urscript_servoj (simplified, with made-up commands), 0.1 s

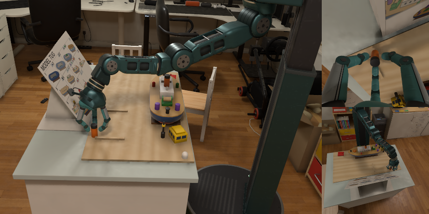R joints -39 64 33 11 -60 162, 575 428 55, 0 0 -100, -58 -82 1, 36, tips 0 -26 152, 23 13 152, -23 13 152. Torso joints 548. Base. Camera 105 1292 716, 21 -84 -51, -96 -28 6
servoj([-0.6835, 1.1216, 0.5832, 0.2002, -1.0393, 2.8305])
rq_move(193)
set_thumb([0.000, -0.026, 0.152])
set_index([0.023, 0.013, 0.152])
set_middle([-0.023, 0.013, 0.152])
set_torso([0.548])
set_base([0.000, 0.000, 0.0000])

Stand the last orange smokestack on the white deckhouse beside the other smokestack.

servoj([-0.6838, 1.1188, 0.5763, 0.2009, -1.0273, 2.8279])
set_base([0.000, 0.000, 0.0002])
